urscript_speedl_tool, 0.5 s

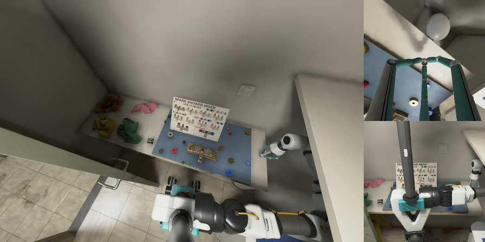R 601 917 241, 0 100 0, -17 0 -99, 15, tips 0 -13 199, 12 7 199, -13 8 199. Base. Camera 1832, -1 86 51, 100 1 0

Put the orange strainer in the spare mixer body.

speedl(in_tool([-0.273, 0.065, -0.054, 0.00, 0.00, 0.00]), a=5)
rq_move(254)
set_thumb([0.000, 0.000, 0.000])
set_index([0.000, 0.000, 0.000])
set_middle([0.000, 0.000, 0.000])
set_base([0.000, 0.000, 0.000])
